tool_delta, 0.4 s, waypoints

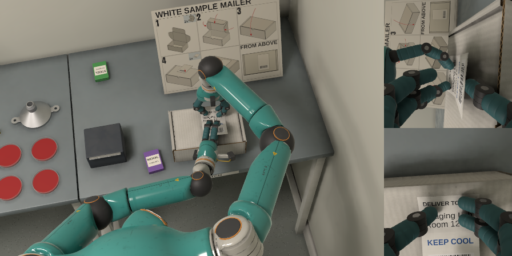R -24 1562 996, -1 100 1, 100 1 10, 24, tips 0 -21 145, 12 20 146, -12 20 146. L -17 1539 911, 19 32 93, 4 94 -33, 31, tips 0 27 145, 12 -21 146, -12 -21 147. Base. Camera 1659, -5 86 51, 100 6 0

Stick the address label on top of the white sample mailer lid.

R499499507501499500502t500498500i500502502m500500501 L502506493500500500499t500498501i500501500m500500500 B500500500
